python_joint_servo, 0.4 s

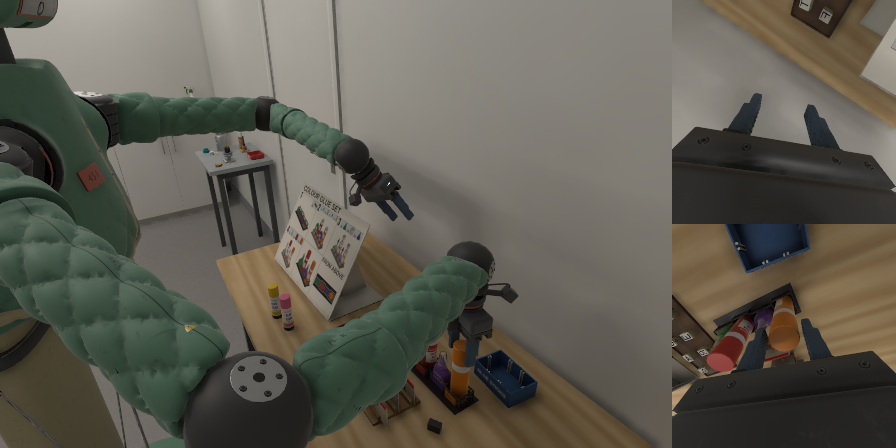R joints 68 47 -82 89 -105 81 36, 840 -307 137, 0 0 -100, 11 -99 0, 47. L joints 80 38 -91 109 -132 69 -74, 834 52 288, 57 -14 -81, -32 87 -37, 60. Torso joints 813. Base. Camera 500 -892 756, 15 89 -44, 98 -20 -7
right.servo_j([1.184, 0.817, -1.431, 1.556, -1.840, 1.411, 0.628])
right.gripper.move(0.047)
left.servo_j([1.401, 0.657, -1.589, 1.906, -2.311, 1.198, -1.299])
left.gripper.move(0.060)
torso.move(0.813)
base.move(0.000, 0.000, 0.000)

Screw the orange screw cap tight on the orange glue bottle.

right.servo_j([1.218, 0.820, -1.482, 1.556, -1.821, 1.388, -0.262])
